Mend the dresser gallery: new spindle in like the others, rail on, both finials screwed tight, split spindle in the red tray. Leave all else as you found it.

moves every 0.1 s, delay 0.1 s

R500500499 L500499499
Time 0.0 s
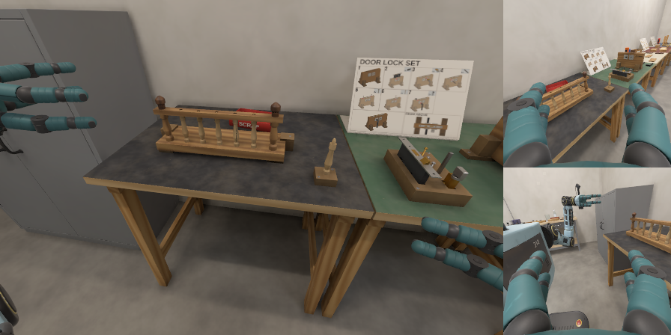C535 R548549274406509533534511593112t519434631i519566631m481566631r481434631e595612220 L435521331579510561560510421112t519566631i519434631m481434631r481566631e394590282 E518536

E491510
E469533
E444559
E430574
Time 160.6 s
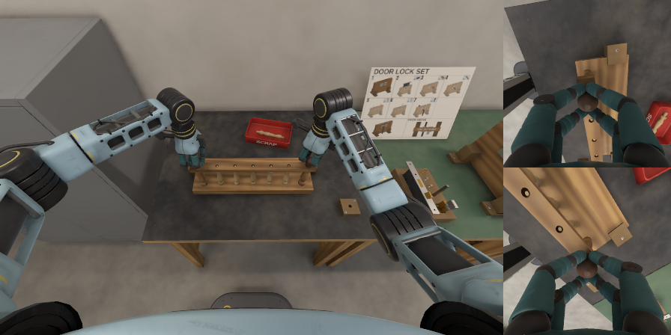C555 R548635354500600500563500578003t520492630i519510630m481508631r481497630e572598283 L456635353500600500532500595000t520505628i519491630m481496629r481508630e408571294 E500555

hold
hold
hold
hold
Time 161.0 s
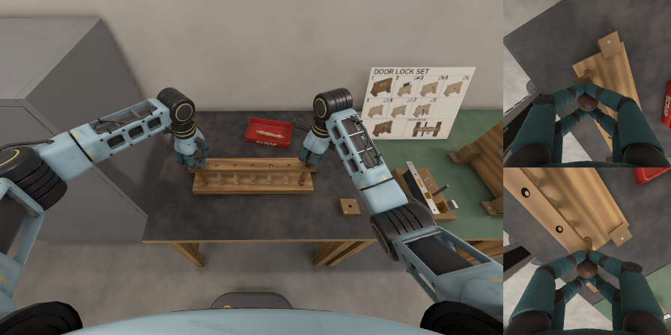C555 R548635354500600500563500578003t520492630i519510630m481508631r481497630e572598283 L456635353500600500543500590000t520504628i519491630m481496629r481508630e408570294 E500555

L500499500500501500500
Lt499498500i500512495m500507497r500488495
hold
hold
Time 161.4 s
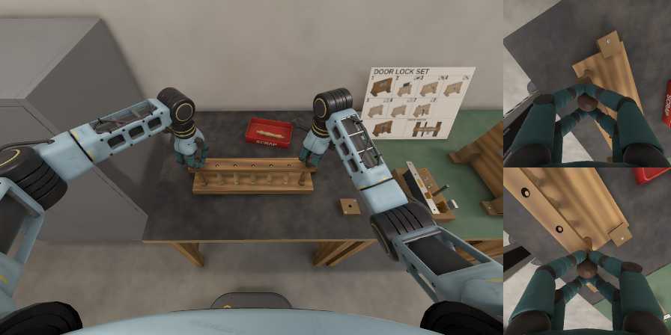C555 R548635354500600500563500578003t520492630i519510630m481508631r481497630e572598283 L456635354500600500544500590000t519503628i519490631m481495629r481508630e408570294 E500555

L500500499i500513494m500508496
Lt499498499
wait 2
L500499499500498500500
L499499499500495500500t499501500i500510496m500505498r500491496
L499499499500488500500t499507502i500502499m500497500r500500499
L500499499500480500500t499512503i500495501m500490502r500507501
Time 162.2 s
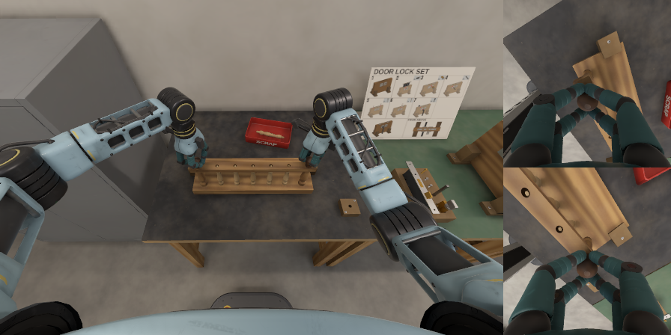C555 R548635354500600500563500578003t520492630i519510630m481508631r481497630e572598283 L456635354500600500538500592000t519505628i519490631m481494629r481508630e408571294 E500555

L500499499500466500500t500513503i500493501m500489502r500509501
L500500500501452500500t500514503i500493501m500489502r500509501
L500500499500440500500t500509501i500495500m500494501r500506500
L499500498500432500500t500502500i500498500m500498500r500502500
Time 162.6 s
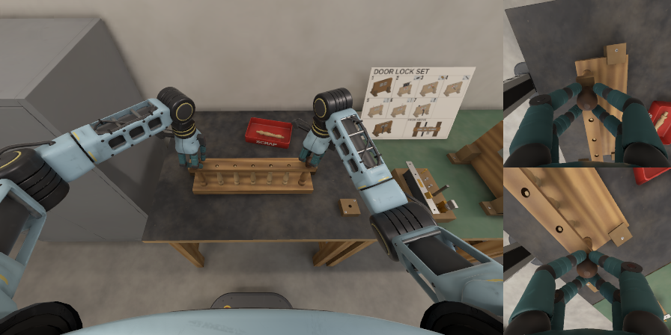C555 R548635354500600500563500578003t520492630i519510630m481508631r481497630e572598283 L456635354500600500498500600019t519519631i519483632m481483631r481517631e408572294 E500555

L499499498500428500500t500498500i500500499
L499500499500426500500i500501500r500499500e503505499
L500499499501425500500
L500500499501425500500
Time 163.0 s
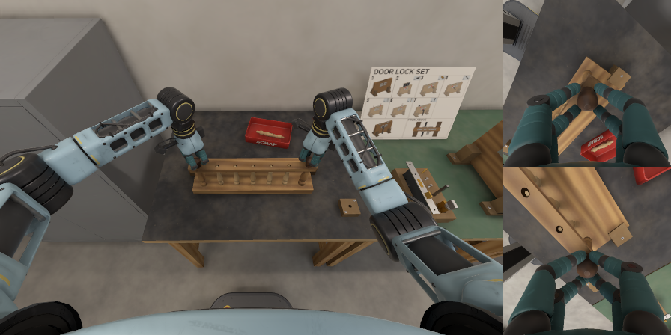C555 R548635354500600500563500578003t520492630i519510630m481508631r481497630e572598283 L456635354500600500428500569017t519517631i519483631m481483631r481517631e408574293 E500555

L500500499500425500500
L499500499500425500500
L499500499500425500500
L499499498501425500500
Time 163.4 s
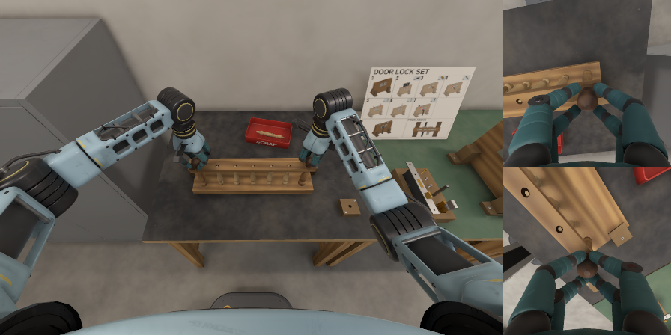C555 R548635354500600500563500578003t520492630i519510630m481508631r481497630e572598283 L456635354499600500401499486017t519517631i519484631m481483631r481516631e409577292 E500555

L500499498501425500500e503507498
L500499498501425500500
L500500499500425499500
L500500499500425499500
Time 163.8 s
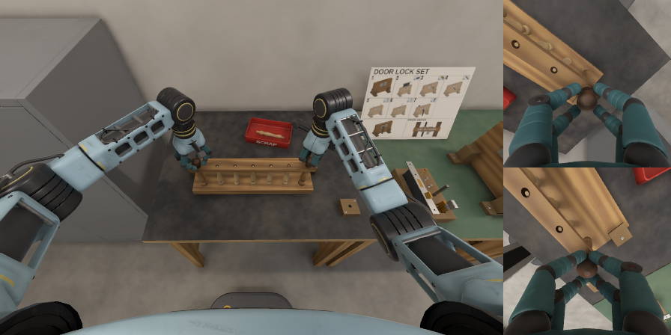C555 R548635354500600500563500578003t520492630i519510630m481508631r481497630e572598283 L456635354500600500441500419017t519517631i519484631m481483631r481516631e410579292 E500555

L499499499500425500500
L499499499500425500500
L500499499501426500500
L500500499501426500500e506509498
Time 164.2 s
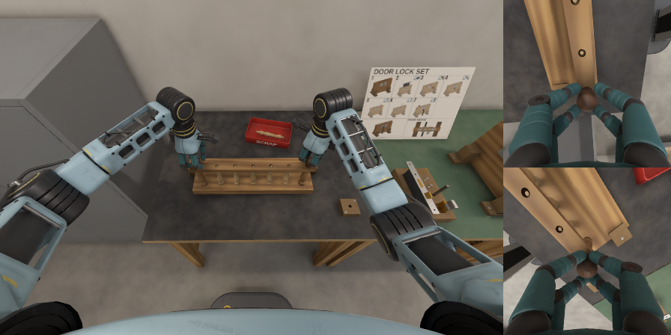C555 R548635354500600500563500578003t520492630i519510630m481508631r481497630e572598283 L456635354500600500508500400017t519517631i519484631m481483631r481516631e412583290 E500555

L499500499501425500500
L499500498500429500500
L499499498500447500500
L500500498500469500500
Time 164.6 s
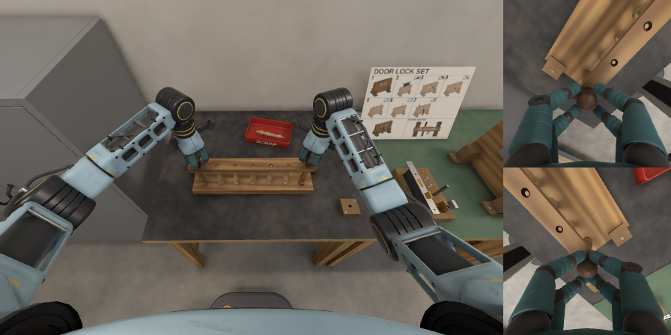C555 R548635354500600500563500578003t520492630i519510630m481508631r481497630e572598283 L456635354500600500577500436017t519517631i519484631m481483631r481516631e414585289 E500555

hold
hold
hold
hold
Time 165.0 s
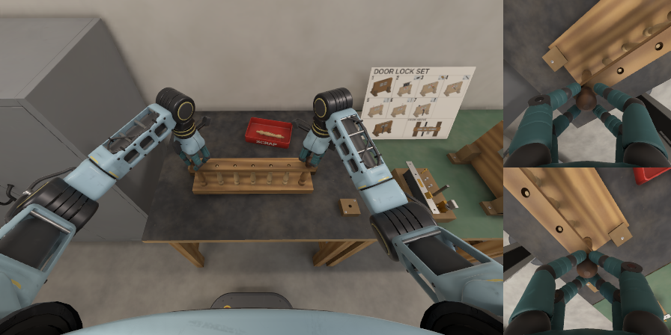C555 R548635354500600500563500578003t520492630i519510630m481508631r481497630e572598283 L456635354500600500581500441017t519517631i519484631m481483631r481516631e414586289 E500555

L499499499500502500500t500494500i500506500m500505500r500495500
L499499499500505500500
L499499499500511500500t500494500i500506500m500505500r500495500
L499499499500520500500t500494500i500501500m500505500r500495500
L499499499500534500500t500499500m500505500r500495500
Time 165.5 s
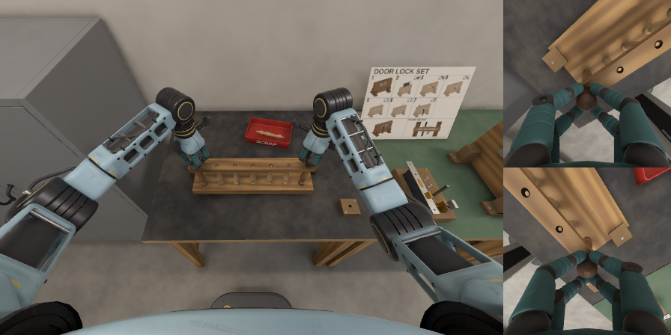C555 R548635354500600500563500578003t520492630i519510630m481508631r481497630e572598283 L456635354500600500577500436007t519511631i519488632m481488631r481512631e414585289 E500555

L499499499500546500500m500505500r500499500
L499499499500548500500i500501499m500506499
L499499499500544500500t499497499i500504499m500502499r500497499
L500499499500534500500t499493498i500509497m500506497r500491497
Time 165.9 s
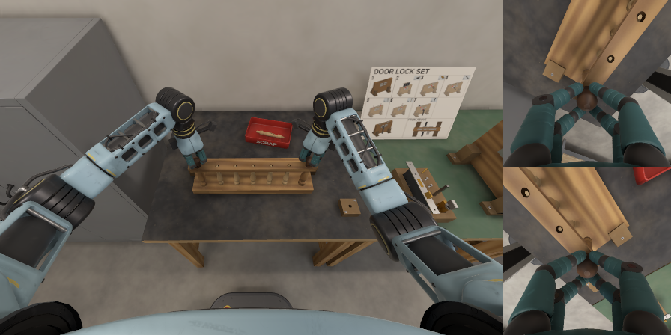C555 R548635354500600500563500578003t520492630i519510630m481508631r481497630e572598283 L455635354500600500536500407007t519510631i519487632m481493631r481511632e413584290 E500555

L500499499500524500500t499491496i500514494m500510495r500486494
Lt499491496i500515494m500511495r500486494e499494503
L500499499500507500500t499492496i500514494r500487494
L500498499m500510495
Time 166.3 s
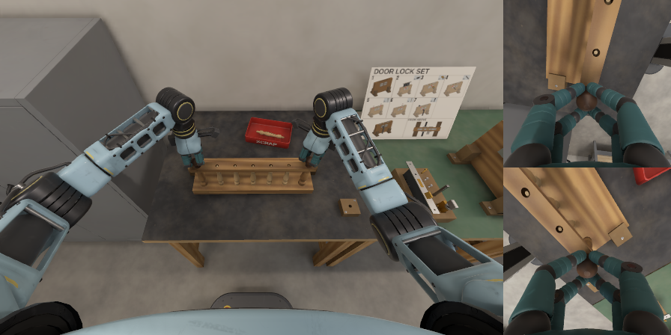C555 R548635354500600500563500578003t520492630i519510630m481508631r481497630e572598283 L455635354499600500517500402000t520506630i519490631m481495630r481508631e412582290 E500555

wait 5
L500497499
hold
hold
L500497499500512500500
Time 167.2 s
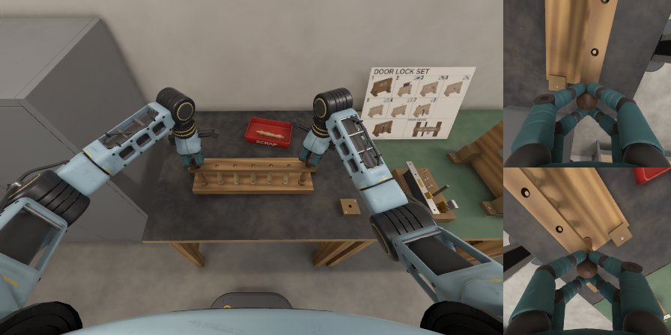C555 R548635354500600500563500578003t520492630i519510630m481508631r481497630e572598283 L455635354499600500516500401000t520506630i519490631m481496630r481508631e412582290 E500555

L500497499500523499500
L500497499500533499500
L500497498500535500500
L500497499500527500500
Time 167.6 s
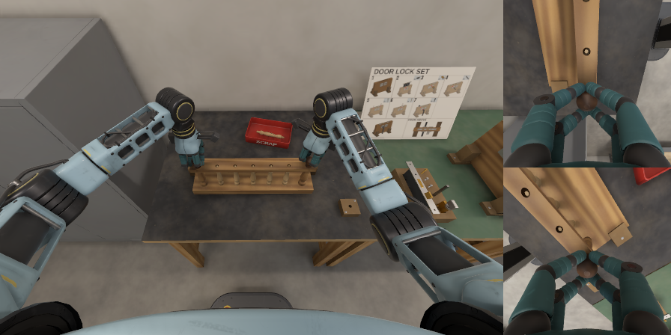C555 R548635354500600500563500578003t520492630i519510630m481508631r481497630e572598283 L456635354500600500484500401000t520503629i519491631m481497629r481509631e411581291 E500555

hold
Lt499496499i500512495m500507497r500487494
Lt499496498i500513494m500508496r500485493
L500498498
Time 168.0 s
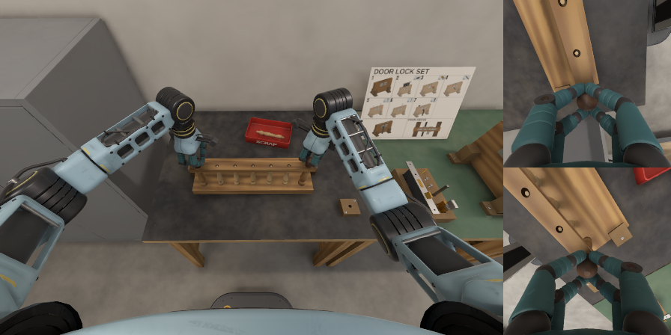C555 R548635354500600500563500578003t520492630i519510630m481508631r481497630e572598283 L455635354500600500475500403000t520503629i519490631m481498629r481509631e411581291 E500555

hold
R499499499500503500500
R499499498500515500500
R499499498500529500500
R499499499500540500500
R499499499500545500500
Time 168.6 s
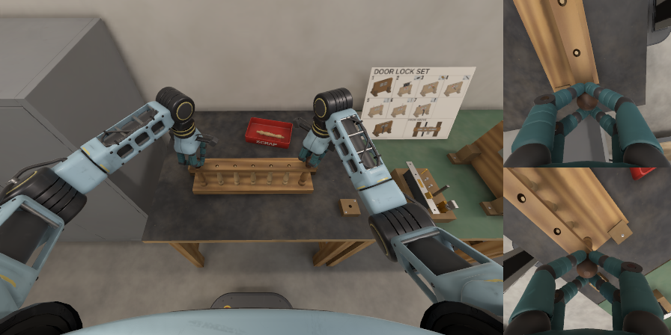C555 R548635353500600500579500561002t520492630i519510630m481508631r481497630e570599282 L456635353500600500475500403000t520503629i519490631m481498629r481509631e411581291 E500555

R499499499501548500500
R499499499501546500500
R499499499501535500500
hold
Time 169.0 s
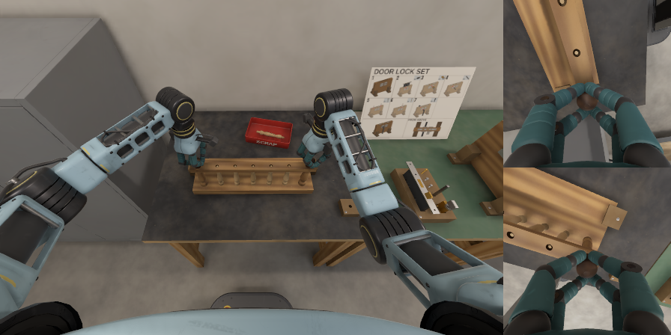C555 R548635353499600500597501523002t520492630i519509629m481508631r481497630e566601281 L456635354500600500475500403000t520503629i519490631m481498629r481509631e411581291 E500555

hold
R500499499500504500500
hold
hold
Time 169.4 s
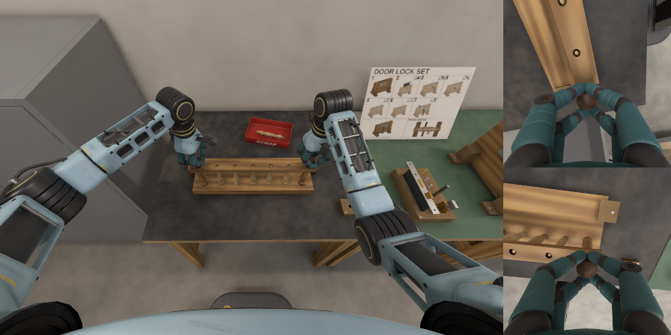C555 R548635353499600500599501511001t519492630i519509629m481509631r481498630e565601281 L456635354500600500475500403000t520503629i519490631m481498629r481509631e411581291 E500555

R500499498500503500500t499507496i500489495m500483491r500515492 L500498498500503500500t498494497i500516492m500510494r500482491
R500499498501506500500t499513493i500480489m500474484r500523485 L500498498500506500500t498488493i500525485m500519487r500473484
R500499498500516500500t499516491i500476485m500469480r500528481 L500498498500517500500t498485491i500530481m500524483r500469480
R499498498500527500500 L500498498500528500500t498485491r500469480
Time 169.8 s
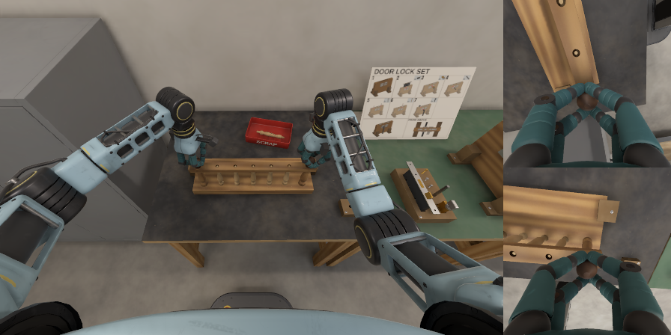C555 R548635353499600500600501507000t519494629i519506628m481508631r481498630e564601281 L456635353500600500472500404000t520502629i519491631m481498629r481508631e411580291 E500555

R499498498500536500500i500478486 L500498498500536500500
R499498498501538500500 L500497498500538500500i500530481
R499498498501530499500 L500497498500529500500
L500497498500518500500r500468479
